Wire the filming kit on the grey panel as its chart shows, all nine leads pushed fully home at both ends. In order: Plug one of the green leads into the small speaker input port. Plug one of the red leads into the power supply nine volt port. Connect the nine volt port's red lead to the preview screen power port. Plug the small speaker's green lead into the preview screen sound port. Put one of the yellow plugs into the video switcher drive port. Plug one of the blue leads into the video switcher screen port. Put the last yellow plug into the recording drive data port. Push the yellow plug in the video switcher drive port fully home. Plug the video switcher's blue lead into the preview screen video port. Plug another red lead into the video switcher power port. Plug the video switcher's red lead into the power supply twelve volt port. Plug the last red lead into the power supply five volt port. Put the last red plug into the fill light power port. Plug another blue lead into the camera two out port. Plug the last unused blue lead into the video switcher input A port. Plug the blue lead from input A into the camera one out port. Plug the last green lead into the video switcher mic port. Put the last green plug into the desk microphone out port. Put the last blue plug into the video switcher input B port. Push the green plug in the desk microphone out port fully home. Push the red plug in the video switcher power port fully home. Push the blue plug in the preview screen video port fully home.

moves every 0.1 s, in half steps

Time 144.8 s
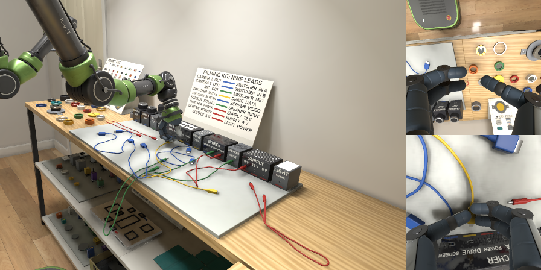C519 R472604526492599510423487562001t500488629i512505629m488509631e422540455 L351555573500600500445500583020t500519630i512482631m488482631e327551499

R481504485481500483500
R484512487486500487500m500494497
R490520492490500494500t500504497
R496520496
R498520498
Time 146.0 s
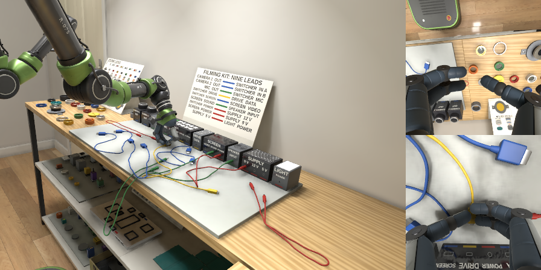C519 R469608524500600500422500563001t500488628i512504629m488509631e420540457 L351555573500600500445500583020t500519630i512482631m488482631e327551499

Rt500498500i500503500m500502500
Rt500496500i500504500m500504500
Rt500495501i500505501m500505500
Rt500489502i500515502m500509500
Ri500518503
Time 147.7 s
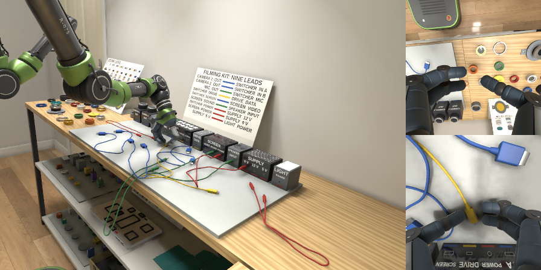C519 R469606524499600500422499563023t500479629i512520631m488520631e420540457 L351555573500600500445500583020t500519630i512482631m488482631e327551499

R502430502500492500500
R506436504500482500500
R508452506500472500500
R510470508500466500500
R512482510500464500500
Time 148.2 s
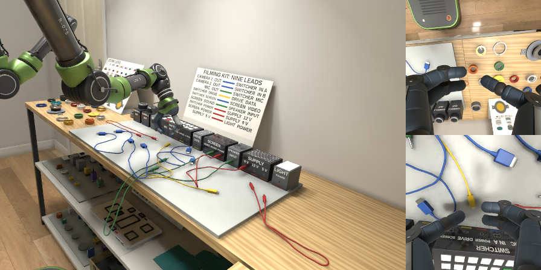C519 R470596526499600500414499550023t500479629i512520631m488520631e419541456 L351555573500600500445500583020t500519630i512482631m488482631e327551499

R510488508500470500500
R508492506500476500500
R504496502500484500500
hold
hold
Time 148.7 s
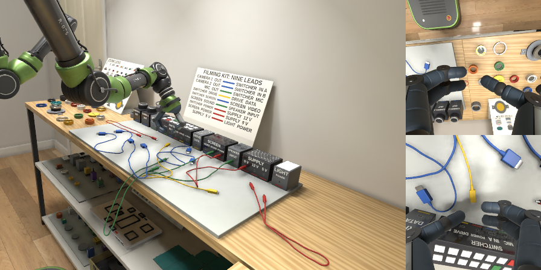C519 R472595527499600499408499538023t500479629i512520631m488520631e419541455 L351555573500600500445500583020t500519630i512482631m488482631e327551499

hold
hold
R498508494
R496518490502498498500
R493532484
R491540480502496498500
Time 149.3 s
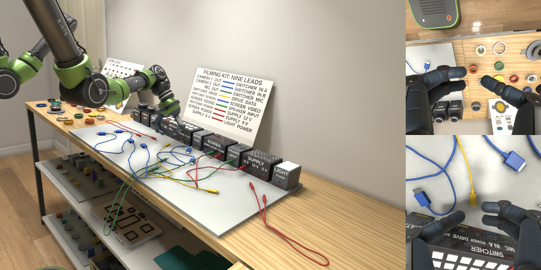C519 R471598526500600500407500537023t500479629i512520631m488520631e419542454 L351555573500600500445500583020t500519630i512482631m488482631e327551499

R493546482
R493548484500496500500
R496544490
R496538494
R498530496
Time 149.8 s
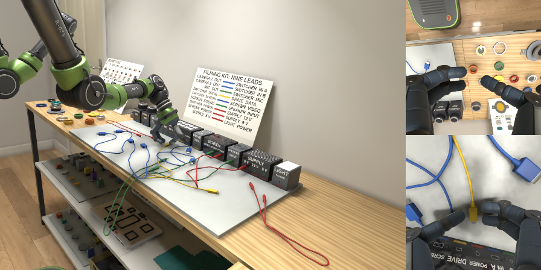C519 R470607523500600500406500535023t500479629i512520631m488520631e417543452 L351555573500600500445500583020t500519630i512482631m488482631e327551499

R500522496
R500514498
hold
hold
hold
hold
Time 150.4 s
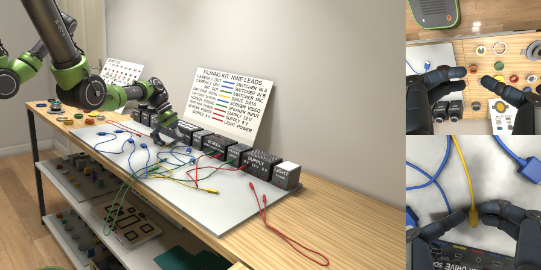C519 R470609523500600500406500535022t500480629i512520631m488520631e418543452 L351555573500600500445500583020t500519630i512482631m488482631e327551499

R498502498t500504501i500495500m500494499
R498502498502500500500
Rt500504501i500495500
Rt500505500i500495500m500495500
Rt500505500i500495500m500495500
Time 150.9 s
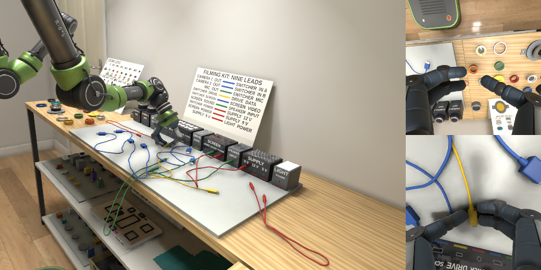C519 R471609523501600501407500535012t500484629i512513631m488513630e417543451 L351555573500600500445500583020t500519630i512482631m488482631e327551499

Rt500505500i500495500m500495500
Rt500499500i500495500m500501500
Rt500499500i500495500
Rt500502499i500500499m500498499
Rt500505498i500499498m500496498
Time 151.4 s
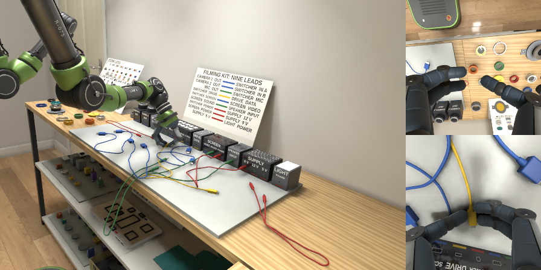C519 R470609523500600501406500535009t500484629i512509631m488511630e417543451 L351555573500600500445500583020t500519630i512482631m488482631e327551499

R498500498m500496499
R498494498i500499499
R498486498
R498476498t500502499m500498499
R498466498t500502500
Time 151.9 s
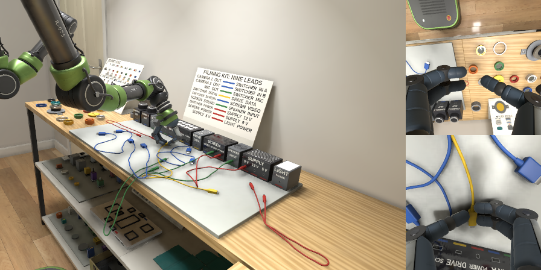C519 R470607523500600501406500535007t500486629i512510630m488511631e417543451 L351555573500600500445500583020t500519630i512482631m488482631e327551499

R498458498
R500454498
R500454498
R500462498
hold
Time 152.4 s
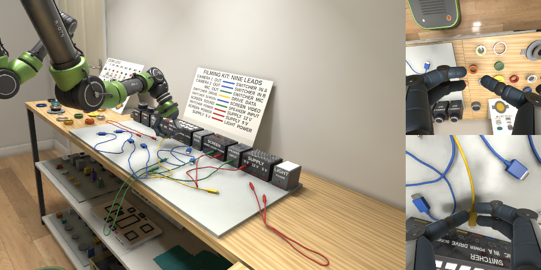C519 R470599523500600501406500535007t500486629i512509630m488511631e417543451 L351555573500600500445500583020t500519630i512482631m488482631e327551499

hold
hold
hold
hold
R498498498500508500500t500503498m500496498
R496500496500518500500
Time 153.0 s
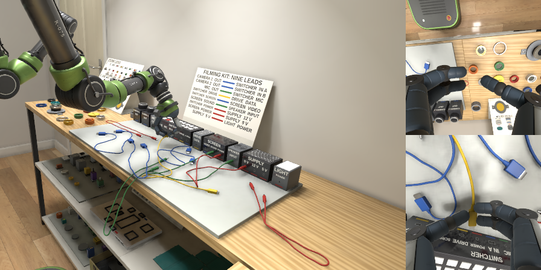C519 R470598523500600501407500537007t500486629i512509630m488511631e417543451 L351555573500600500445500583020t500519630i512482631m488482631e327551499

R496500496502528500500t500504498i500498499
R496502496502536500500
R498506500504538502500
R504512504502536502500t500503499
R512522510502528502500
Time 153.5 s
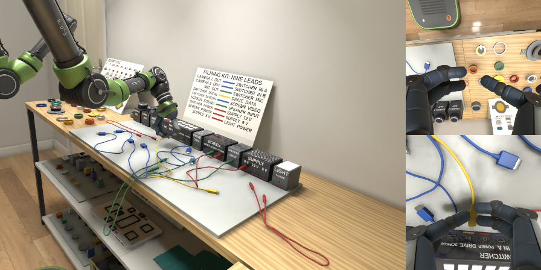C519 R470600524500600502418498557006t500486629i512509630m488511631e419542453 L351555573500600500445500583020t500519630i512482631m488482631e327551499

R517526517
R519526519
R517522517500504500500
R514514511m500495497
hold
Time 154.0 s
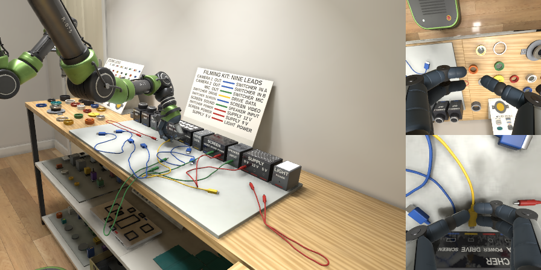C519 R473605527499600502421498562006t500486629i512509630m488511631e422539459 L351555573500600500445500583020t500519630i512482631m488482631e327551499

hold
hold
hold
R502500500506500504500
R506500502510500510500
R508500504511500514500
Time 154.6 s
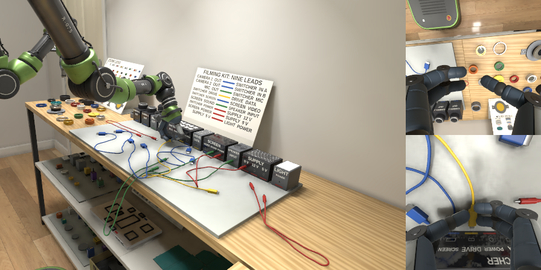C519 R474605527498600504421496562006t500486629i512509630m488511630e423538459 L351555573500600500445500583020t500519630i512482631m488482631e327551499

R510500506513498517500
R510498506513498517500m500495497
R510500506511498516500t500503499i500497499
R514498511510500512500m500495497
R517498515
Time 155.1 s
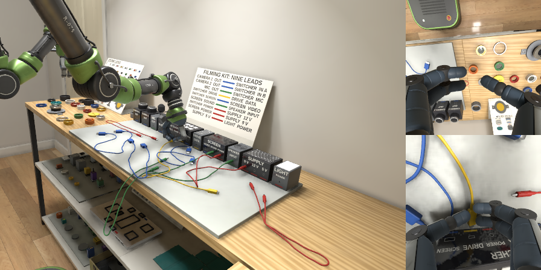C519 R476605529487598512422482560005t500487629i512508630m488510630e426537459 L351555573500600500445500583020t500519630i512482631m488482631e327551499

R517498517m500494497
R515498515
R512500510t500504499
R510498508
R508498506504500504500
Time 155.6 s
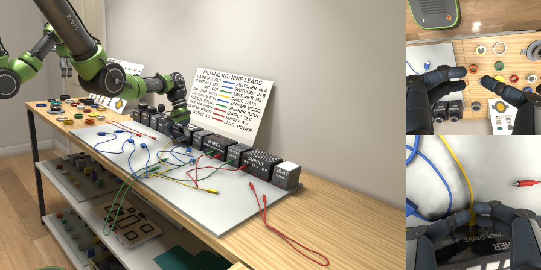C519 R479605532486598513423481560004t500487629i512508630m488510631e429535462 L351555573500600500445500583020t500519630i512482631m488482631e327551499

R506496504506500506500t500504498i500497498
R506496504500500498500m500493495
R508496504492500490500i500497499
R506496506496500496500i500498500
R508496508506500504500
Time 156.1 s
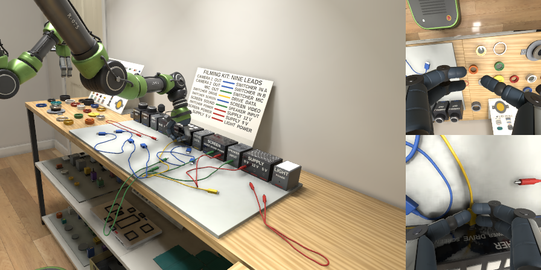C519 R479605533486598512422482560003t500488629i512507629m488510631e429533464 L351555573500600500445500583020t500519630i512482631m488482631e327551499

R508496506504500502500
R508496506496500494500
R508496506494500492500
R508494508500500496500
R508494506504500500500
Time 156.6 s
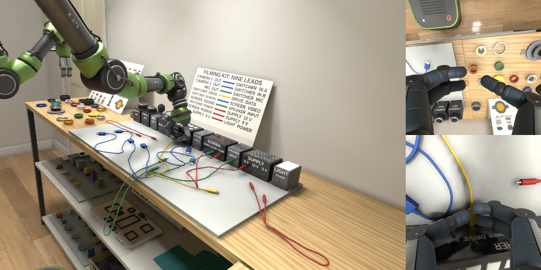C519 R479605533487599511422483561003t500488629i512507629m488510631e430533464 L351555573500600500445500583020t500519630i512482631m488482631e327551499

R508494506506500502500
hold
hold
Rm500492494
hold
Rt500505498i500497499m500491493
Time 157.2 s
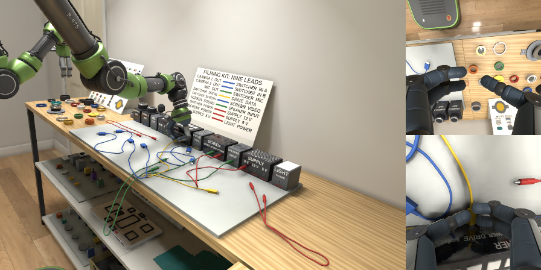C519 R479605533485598513423481560003t500488629i512507629m488510631e430533463 L351555573500600500445500583020t500519630i512482631m488482631e327551499

Rt500509495i500494497m500488491
Rt500510494i500493497m500487490
R510494510t500511494m500486490
R512494512
R515494515
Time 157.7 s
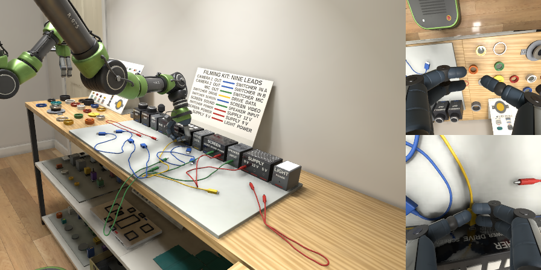C519 R479605533485598512423481560003t500489629i512507629m488510631e430533464 L351555573500600500445500583020t500519630i512482631m488482631e327551499

R517492517t500512492i500492496m500489494
R519492519
R521492521
R523494523
R525494525
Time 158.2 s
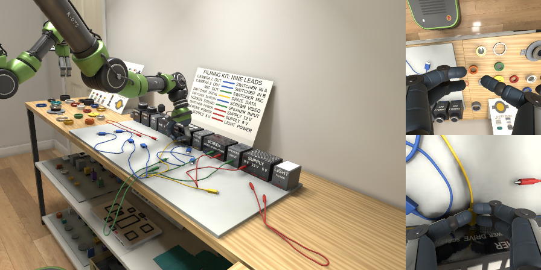C519 R479605533485598512422481560002t500490628i512508630m488510632e431532465 L351554572500600500445500583020t500519630i512482631m488482631e327551499

hold
R523492525
R515492517
R508492508
R504494506
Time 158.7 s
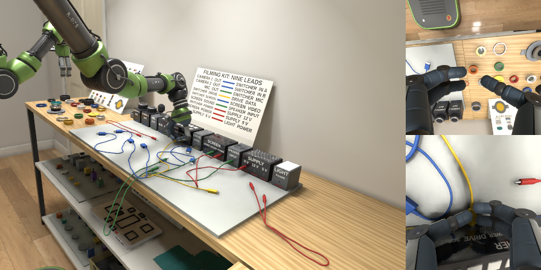C519 R479605533485598513422481560002t500490628i512508630m488510632e430533464 L351555572500600500445500583020t500519630i512482631m488482631e327551499

R502496504
R502496504
hold
hold
hold
hold
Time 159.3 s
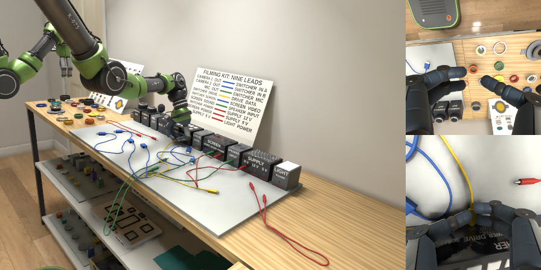C519 R479605533485598513423481560002t500490628i512508630m488510632e430534463 L351555573500600500445500583020t500519630i512482631m488482631e327551499

R498496498t500509494
R492494492t500507496i500493497m500491494
R485496485t500506496i500494497m500492494
R477498477t500504498i500495498m500494495
R473498473t500502499i500497499m500495496
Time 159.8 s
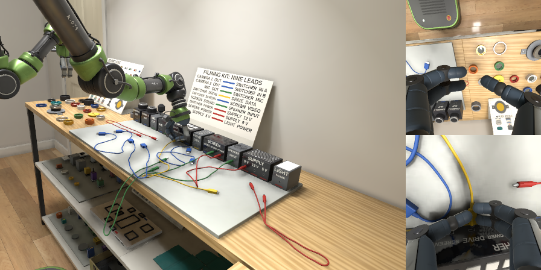C519 R478605531486598513422481560002t500490628i512508630m488510633e428536461 L351555573500600500445500583020t500519630i512482631m488482631e327551499

R475498475
R479498479t500502499m500496496
R485500483i500498499
R490500490m500496497
Rt500502499i500498500
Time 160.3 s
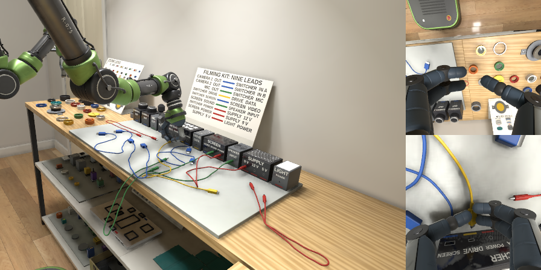C519 R474605528486598513422481560003t500489628i512508630m488510632e425539456 L351555573500600500445500583020t500519630i512482631m488482631e327551499

hold
hold
R494496492496500496500
R489494486492500492500
R483494477487500485500
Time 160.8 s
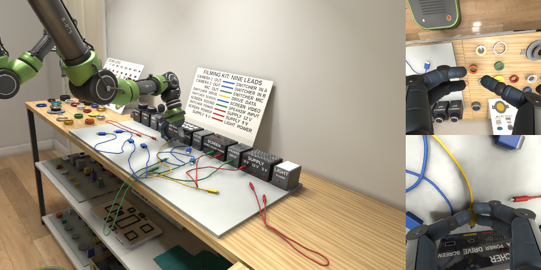C519 R473605527487598512422483560003t500489628i512507630m488510632e424539456 L351555573500600500445500583020t500519630i512482631m488482631e327551499

R479494471483500481500
R477496471483500481500
R479502473485500483500
R485512479488500488500
R491520486
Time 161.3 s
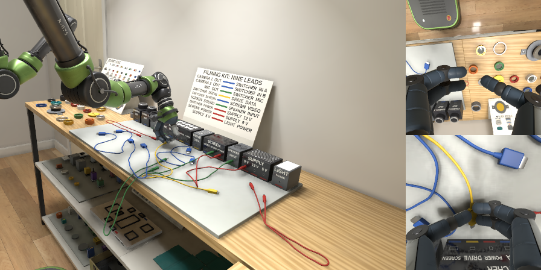C519 R470605522498600502421498561003t500489628i512507630m488510632e419541454 L351555573500600500445500583020t500519630i512482631m488482631e327551499

R494524492
R498522496498500498500
hold
hold
Ri500497498
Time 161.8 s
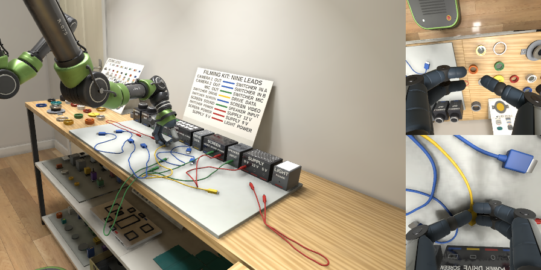C519 R469608521500600500421500561003t500489627i512508631m488510632e419541455 L351555573500600500445500583020t500519630i512482631m488482631e327551499

hold
Rt500503500
hold
Rt500502499m500497498
Rt500501500i500499500m500499500
Rt500499500i500501500m500501500
Rt500497500i500502500m500502500
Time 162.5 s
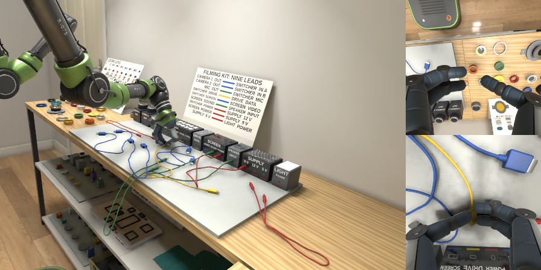C519 R469608521500600500421500561003t500489627i512508631m488510632e419541455 L351555573500600500445500583020t500519630i512482631m488482631e327551499

Rt500496501i500504500m500504500
Rt500495501i500505500m500505500
Rt500490502i500509500m500509499
Rt500489502i500508500m500506499
Rt500492502
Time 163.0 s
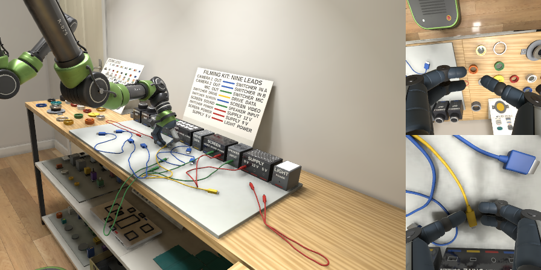C519 R469609521500600499421500561022t500479628i512517630m488519631e419541454 L351555573500600500445500583020t500519630i512482631m488482631e327551499

Rt500500501
Rt500503501
R500502498
hold
Rt500501500
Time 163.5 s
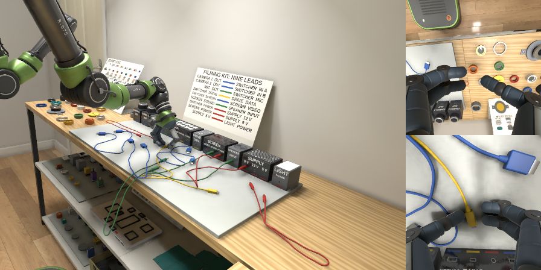C519 R469609521500600500421500561024t500479630i512519631m488520631e419541455 L351555573500600500445500583020t500519630i512482631m488482631e327551499

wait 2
R502498498
R504494496
R506494496
R506496496
R504502496
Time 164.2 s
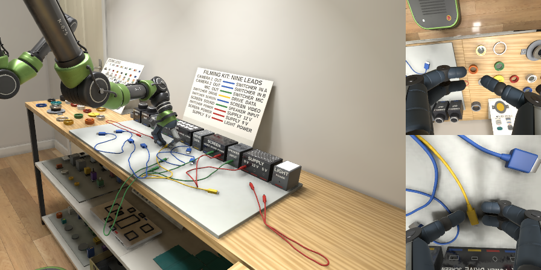C519 R470608521500600500421500561023t500479630i512519631m488520631e419541454 L351555573500600500445500583020t500519630i512482631m488482631e327551499

R504504496
R502504496
hold
hold
Rt500504500i500496500m500496500
Rt500505500i500495500m500495500
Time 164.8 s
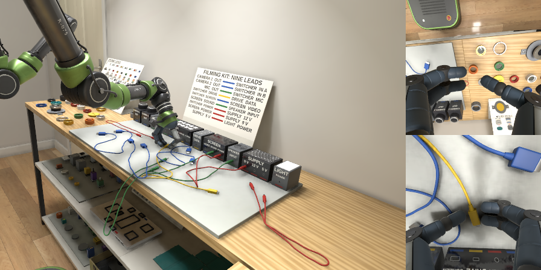C519 R471609521500600500421500561019t500481629i512518631m488518631e419541455 L351555573500600500445500583020t500519630i512482631m488482631e327551499

Ri500495500m500495500
Rt500505500i500495500m500495500
Rt500505500i500495500m500495500
Rt500499500i500495500m500500499
Ri500495500m500501499
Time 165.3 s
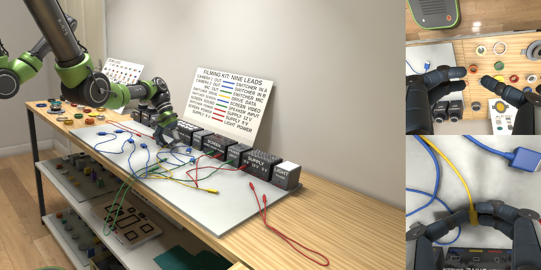C519 R471609521500600500421500561010t500485629i512511631m488514631e419541454 L351555573500600500445500583020t500519630i512482631m488482631e327551499

Rt500502499i500500499m500498499
Rt500505499i500499499m500496499
Rm500496499
Ri500498499
R498494498
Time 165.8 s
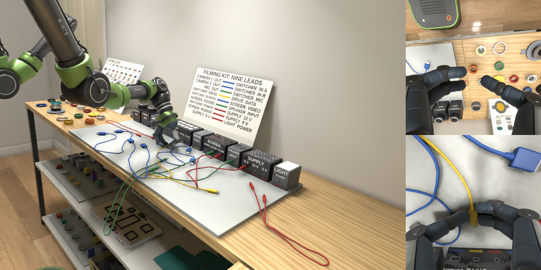C519 R471609521500600500421500561009t500486629i512511631m488513631e419541454 L351555573500600500445500583020t500519630i512482631m488482631e327551499

R498488500
R498480500t500503498
R500472500
R500462498
R500456498
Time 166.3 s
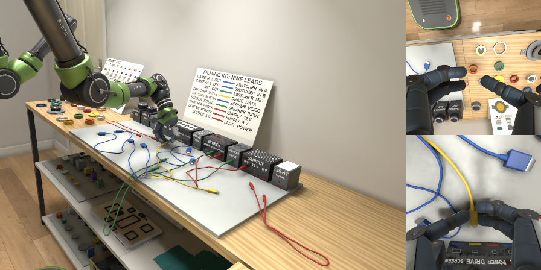C519 R470605521500600500421500561008t500487629i512511631m488513631e419542454 L351555573500600500445500583020t500519630i512482631m488482631e327551499

R500452498
R500456498
R500468498
Rt500502499m500498499
Rt500501500i500499500
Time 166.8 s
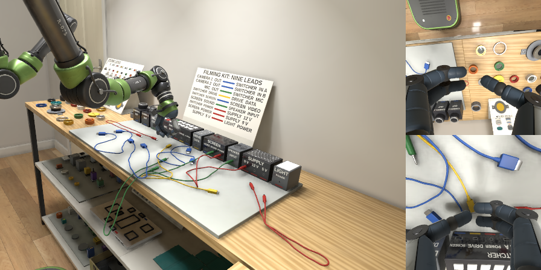C519 R470598521500600500421500561003t500490627i512509630m488510629e419542454 L351555573500600500445500583020t500519630i512482631m488482631e327551499

Rt500502502i500496501m500496501
Rt500502502
R498498498t500503502i500496501m500496501
Rt500495501i500506500m500505500
R502494500500494500500t500488500i500514500m500513500
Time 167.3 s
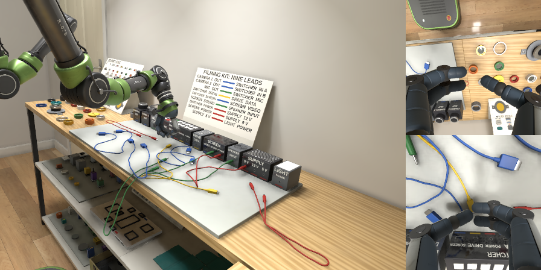C519 R470598521500600500421500561003t500489630i512509631m488509630e419542454 L351555573500600500445500583020t500519630i512482631m488482631e327551499

R506492504500486500500
R510488508500476500500
R512486510502472500500
R512486510502470500500
R510488508502472500500
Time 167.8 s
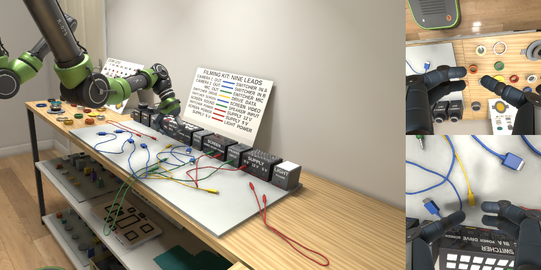C519 R472596523500600500412500548022t500480629i512519631m488519631e419542454 L351555573500600500445500583020t500519630i512482631m488482631e327551499

R508492506500476500500
R506494504500480500500
R504496502
hold
hold
